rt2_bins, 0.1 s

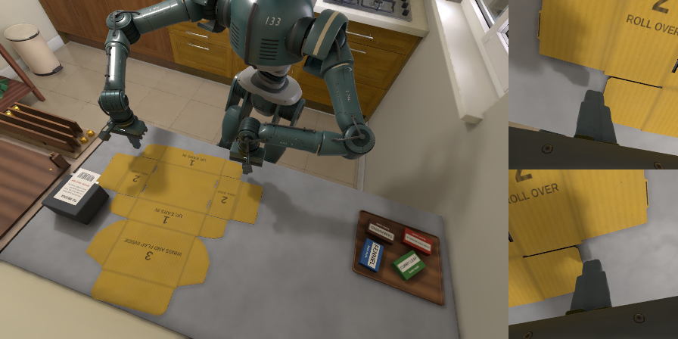R 516 -241 36, 0 -1 -100, 32 -95 1, 0. L 380 157 37, 0 0 -100, 33 -94 0, 0. Base. Camera 804 386 762, -51 -24 -83, -52 85 8

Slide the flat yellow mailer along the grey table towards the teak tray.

0 128 129 123 128 128 128 255 128 128 122 128 128 128 255 128 128 128
